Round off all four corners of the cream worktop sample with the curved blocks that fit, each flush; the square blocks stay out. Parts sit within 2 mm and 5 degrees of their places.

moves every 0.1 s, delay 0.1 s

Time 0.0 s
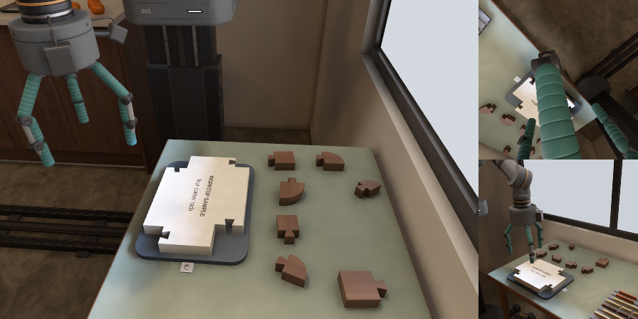C538 R438582368500600500400500508128e443482420

hold
B500504501
B500513505
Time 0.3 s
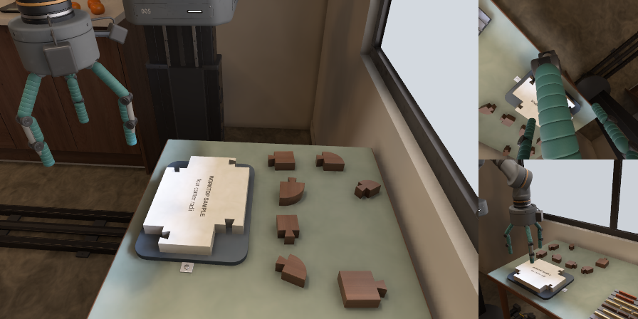C538 R438582368500600500400500508128e443482420

B500527509
B501540514
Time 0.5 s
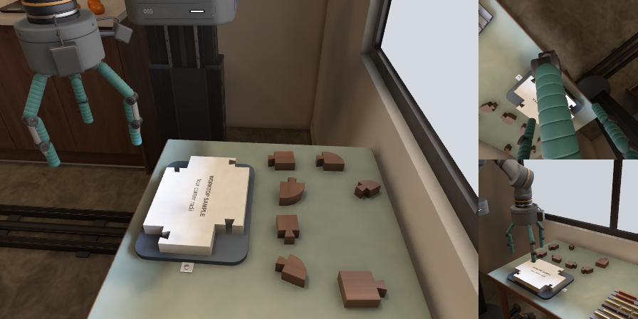C538 R442582368501600500400501507128e445482420

B502550517
B502557520
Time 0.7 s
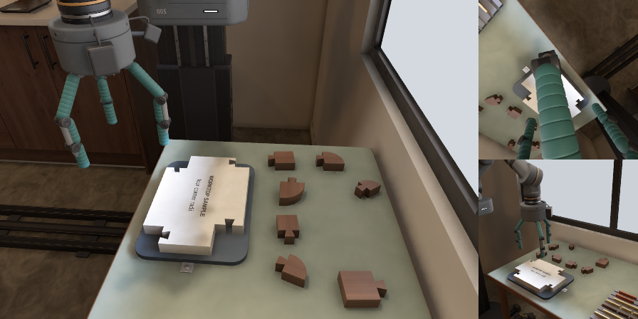C538 R460582366500600500400500504128e463482418

B503562522
B504564522
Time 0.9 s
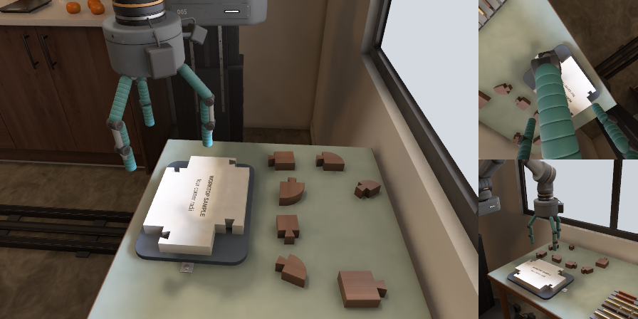C538 R478582365500600500400500501128e479482417

B505562522
B506556520
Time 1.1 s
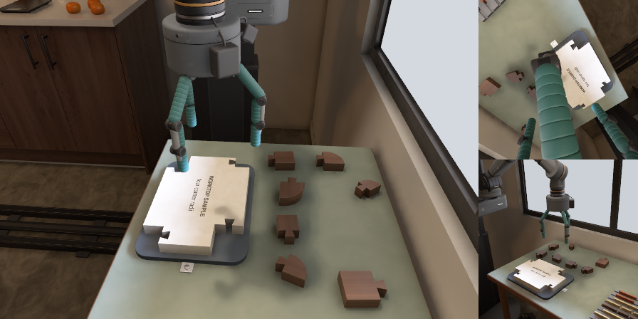C538 R498582364500600500400500498128e497482416

B506549517
B505539513
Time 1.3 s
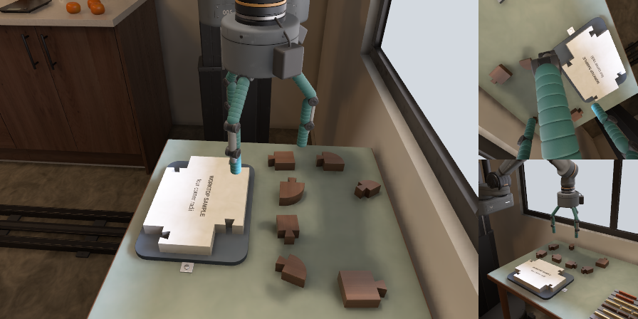C538 R514582363499600500400499495128e511482415

B504527510
B502513505
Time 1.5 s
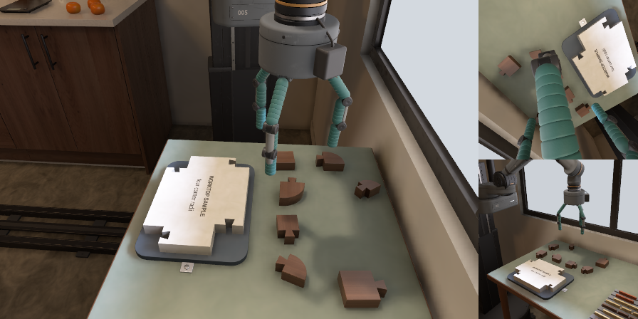C538 R523582362499600500400499494128e520482415

hold
hold
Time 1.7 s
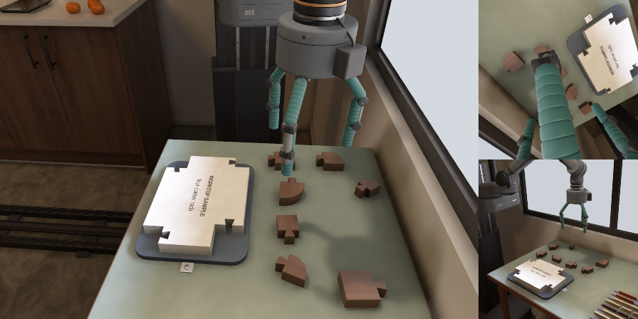C538 R525582362499600500400499493128e521482415

hold
hold
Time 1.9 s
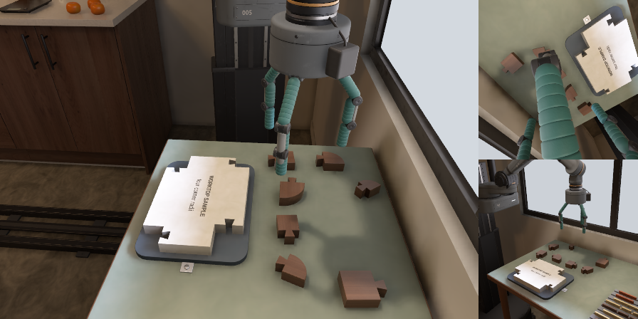C538 R522582362500600500400500494128e520482415

hold
hold
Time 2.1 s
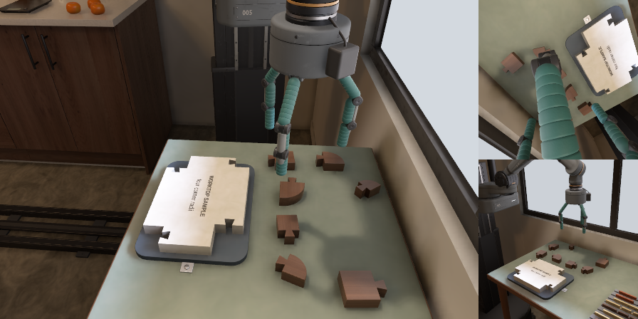C538 R523582362500600500400500493128e520482415

hold
R502502502500498500460
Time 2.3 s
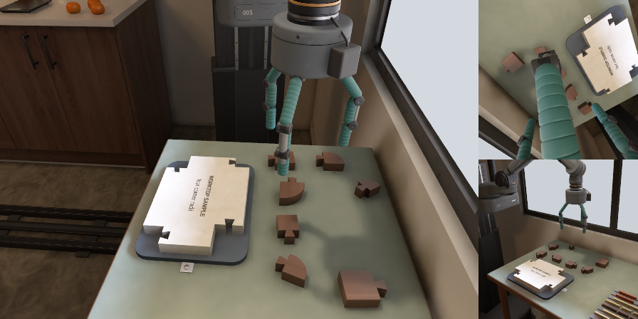C538 R523582362500600500400500493128e520482415

R508507506500494500460
R518515513500486500460
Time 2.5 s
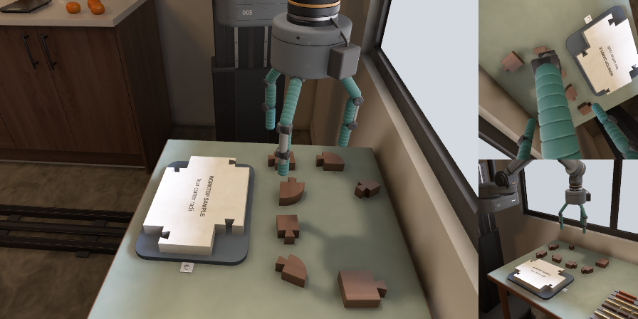C538 R524583363500600500401500490125e521482415

R527523520500478500460
R534528525500472500460
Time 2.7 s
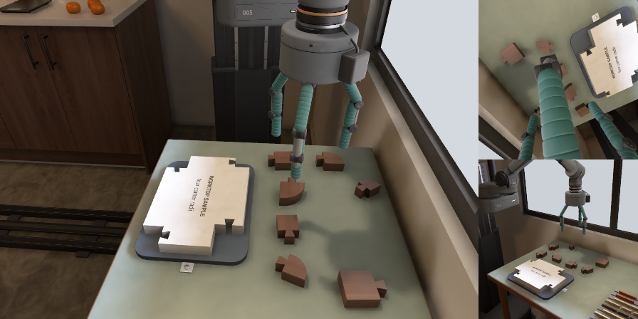C538 R530588367500600500403500474110e524481416

R536531528500469500460
R537532528500469500460
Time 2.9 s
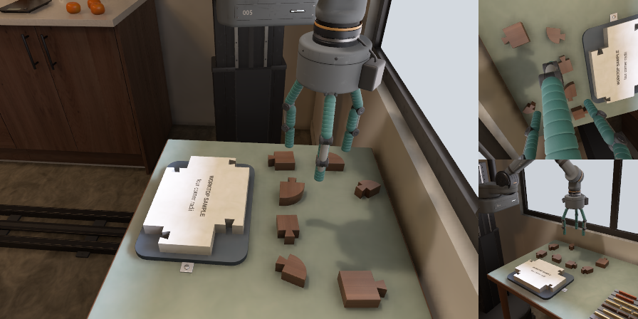C538 R538595373500600500412500452092e530482416

R537533529500469500460
R537532528500469499468
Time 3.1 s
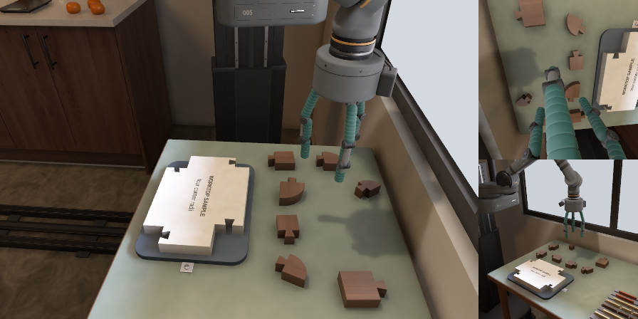C538 R546602379500600500426499433073e536484416

R537532529500469499500
R537532529500469500500
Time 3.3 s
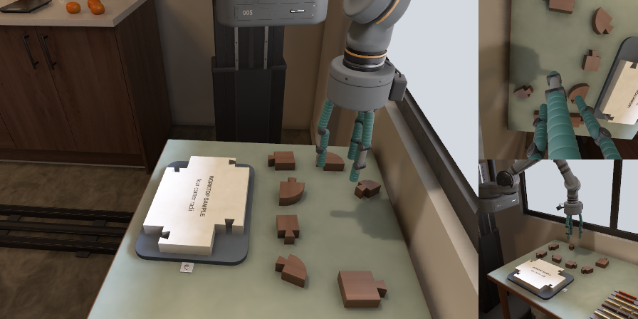C538 R554609385500600500443500418055e542486416

R537532528500469500500
R534530526500471500500
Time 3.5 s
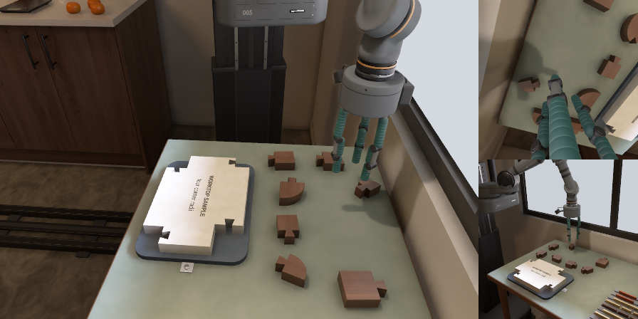C538 R562616392500600500464500407051e550490417

R530526523500474500500
R520517516500483499500
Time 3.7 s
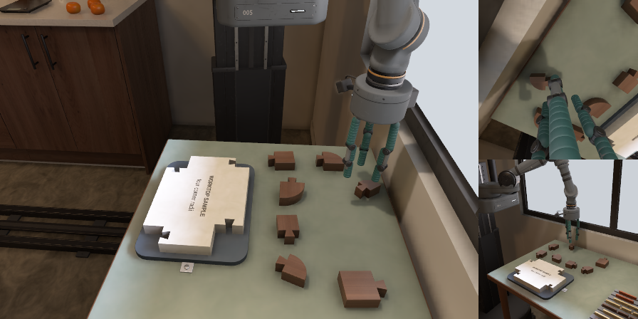C538 R568622397499600500484499401051e557495418

R511509509501491499500
R503503503
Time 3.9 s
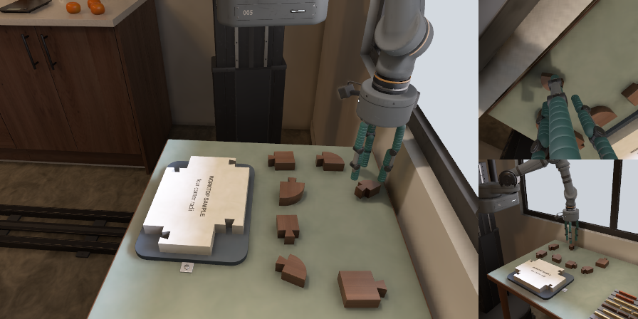C538 R571624399500600500491500400051e559496418

R500501500
hold
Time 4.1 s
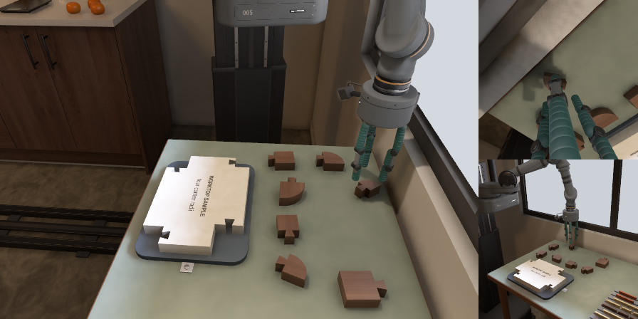C538 R571625399500600500492500400051e559497418

hold
R501508499
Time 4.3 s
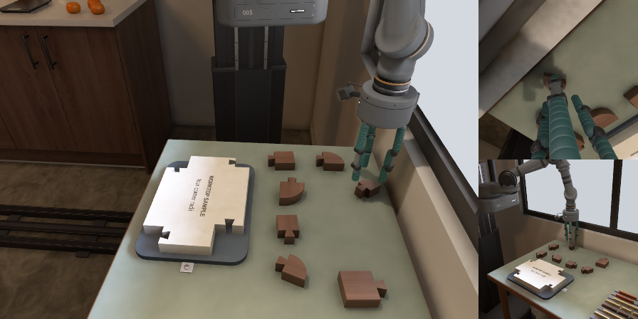C538 R571625399500600500492500400051e559497418

R502516499
R503518499
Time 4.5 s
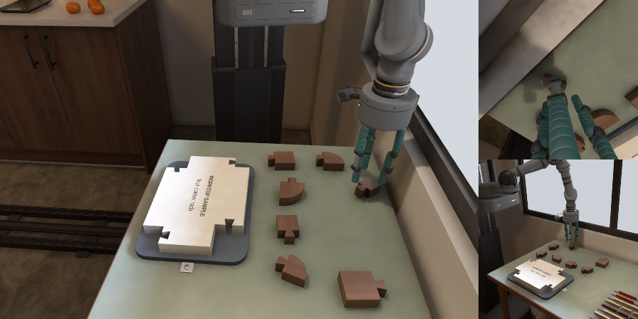C538 R572628399500600501491501400051e560500417

R502515499499500500500
R500511500
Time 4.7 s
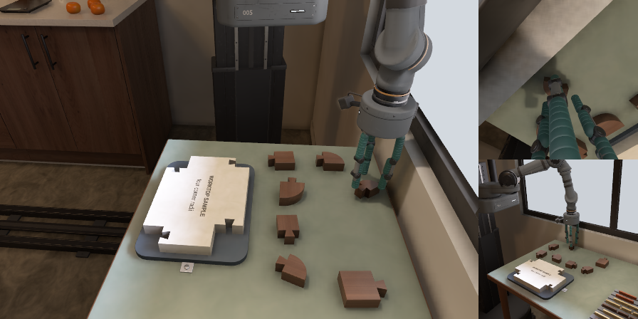C538 R572631399500600500492500400051e561503416

R500508501
hold
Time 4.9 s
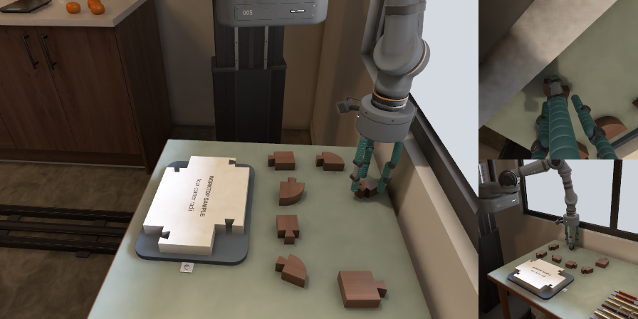C538 R572633399500600500491500400051e561504416

hold
hold
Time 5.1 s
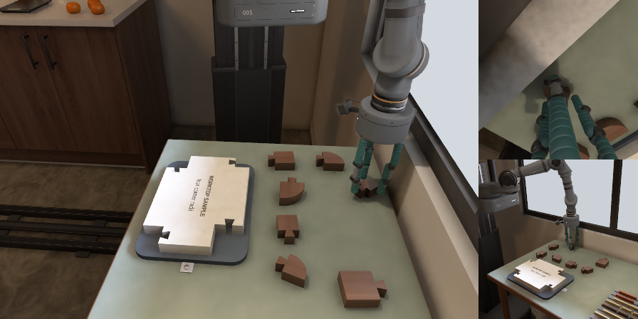C538 R572633399500600500491500400051e562504416

hold
R499500500500500500460
R500500500500500500460
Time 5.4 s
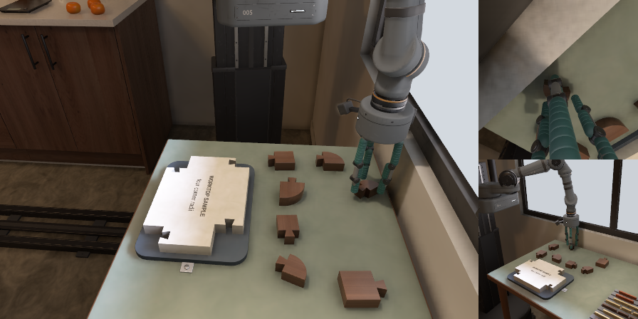C538 R572633399500600500492500400050e562504416

R500500500500500500460
R500500500500500500460
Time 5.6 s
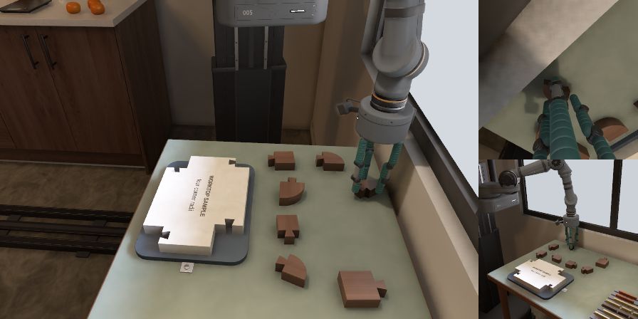C538 R572633399500600500491500400040e562504416

R500500500500500500490
R500500500500500500490
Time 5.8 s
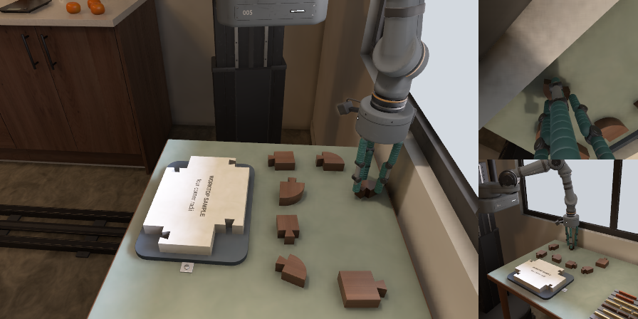C538 R572633399500600500491500400039e562504416

R500498500500500500490
R500493500
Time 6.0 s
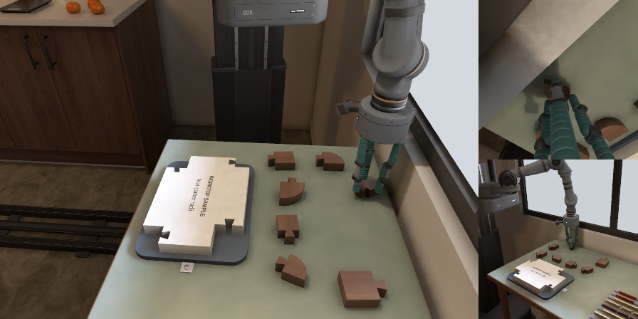C538 R572633399500600500491500400039e562504416

R498483500
R496471501500501500500
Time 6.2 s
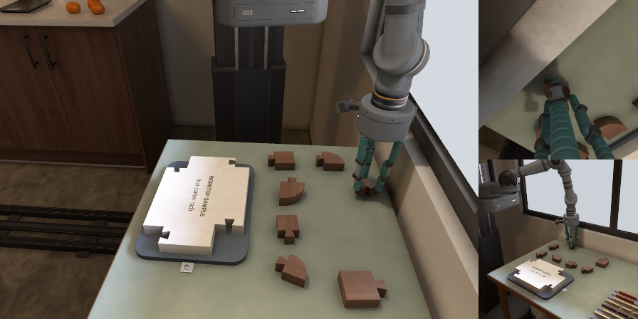C538 R572630399500600499492500400039e561501417

R487467504501503500500
R472470508501507500500
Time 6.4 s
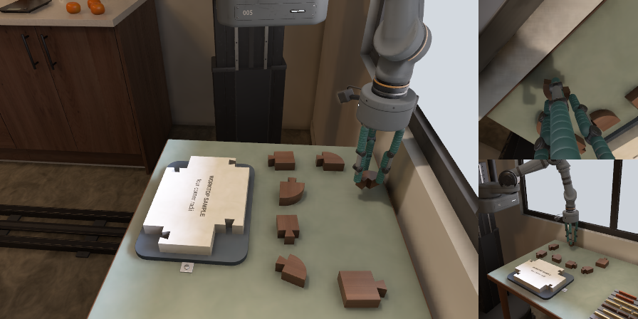C538 R570623399500600499490500401039e558494419

R457479511501511500500
R447490514501513501500
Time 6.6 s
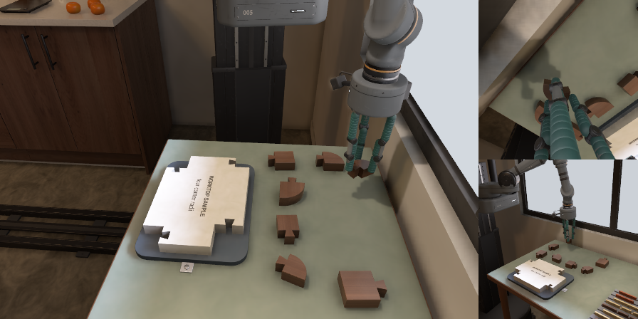C538 R561618402501600499482500402039e551488419

R448498514501513501500
R458500512500511500500
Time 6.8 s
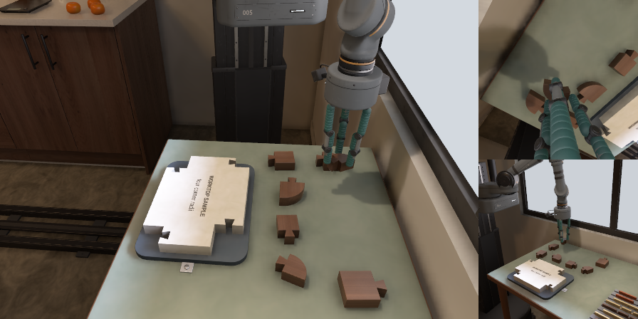C538 R549617405500600500472500404039e544486418

R465500510500509500500
R468500509501508501500
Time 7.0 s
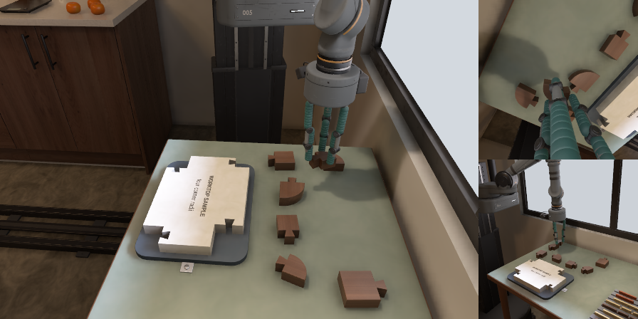C538 R543617406501600499467499406039e541486417

R466501509501508501500
R465501509500508500500
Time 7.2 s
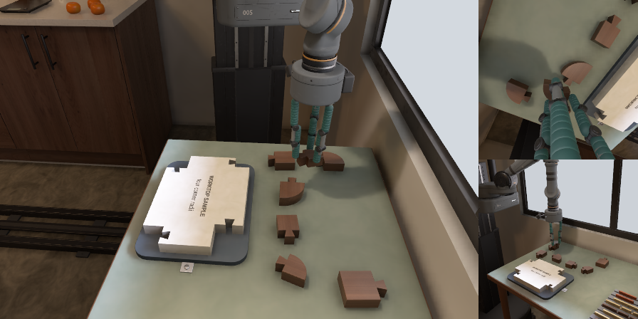C538 R535617409500600500460500408039e533485415

R465500510500508500500
R460501512500510500500
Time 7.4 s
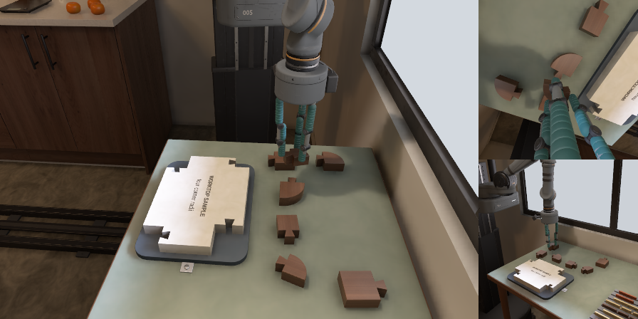C538 R527617411500600500455500411039e527485414

R450502514500513501500
R446505515501514501500
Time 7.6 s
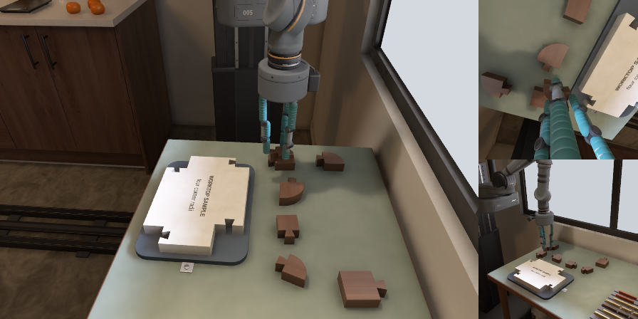C538 R517618413500600499446499416039e517485412

R448508514501513500500
R460509511500510500500e461510504
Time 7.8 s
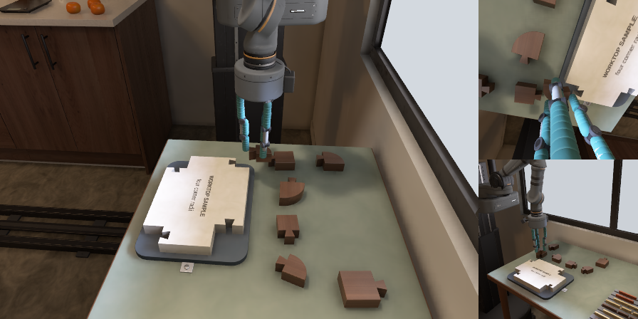C538 R505619416500600500438500421039e506487411

R476507507500506501500
R488504505500503501500
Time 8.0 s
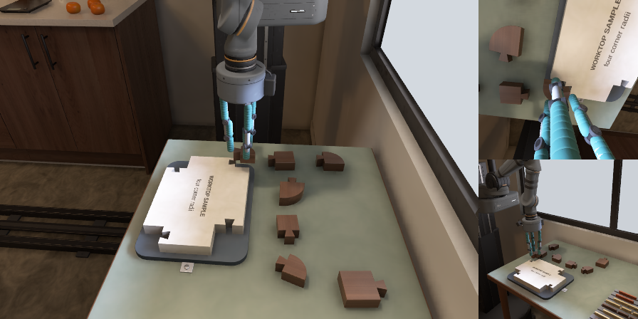C538 R499621418500600500435500424039e501489412

R496501502
Re497498526
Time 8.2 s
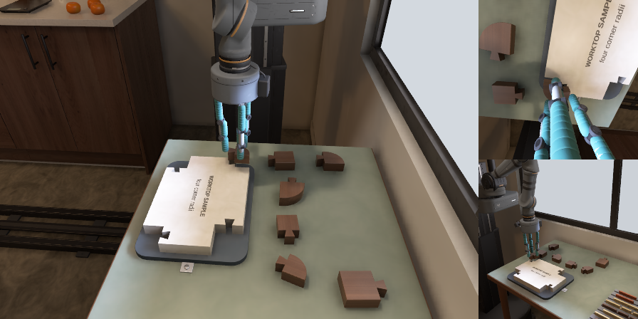C538 R498621418500600500434500425039e499489412

Re498498526
Re490501557
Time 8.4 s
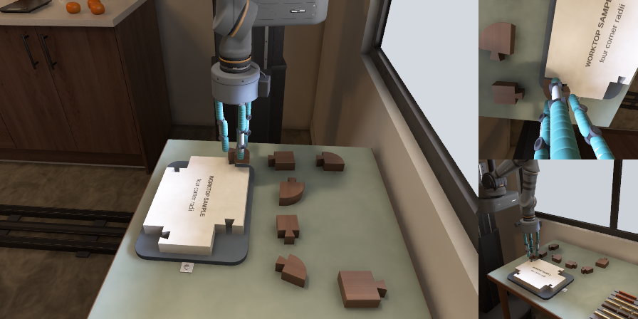C538 R498621418499600500434500425039e499489414

Re490501550
Re490502536
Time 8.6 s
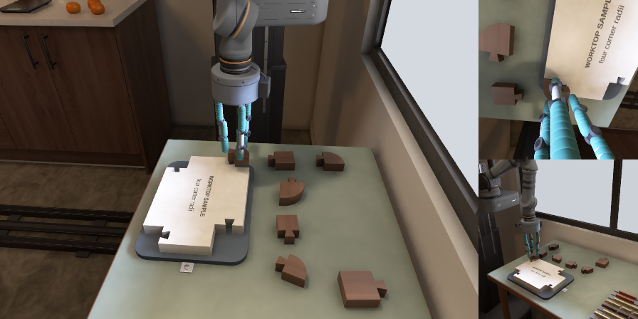C538 R498621418500600500434500425039e499489419

Re491502531
hold
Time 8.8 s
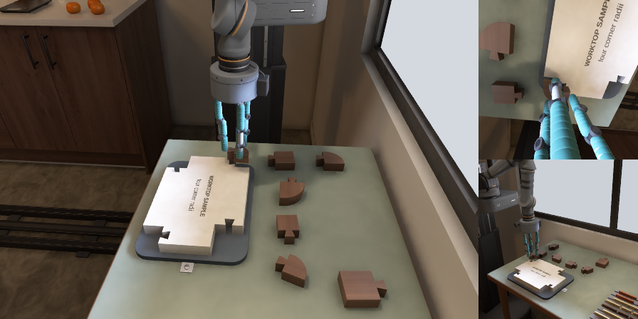C538 R498621418500600500434500425039e499489419

hold
R500503501
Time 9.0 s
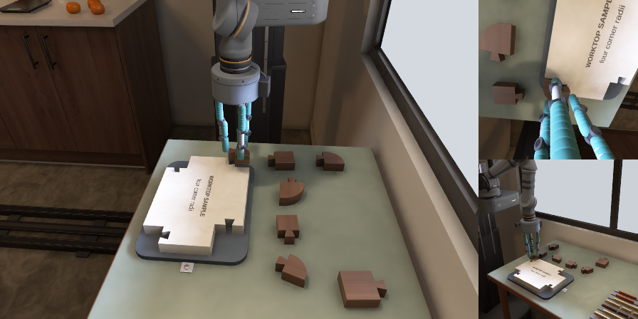C538 R498621418500600500434500425039e499489419

R500506501500499500500
R501507500
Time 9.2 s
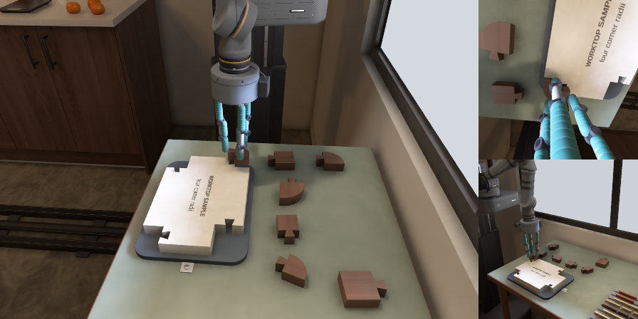C538 R498622418500600500434500425039e499490418

R500506500
R500505501
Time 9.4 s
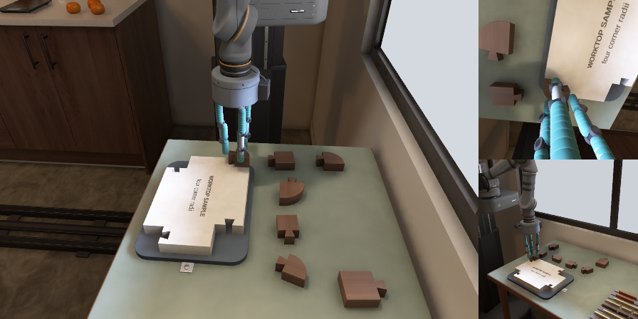C538 R498624418500600500434500424039e499491417

R500505500
hold
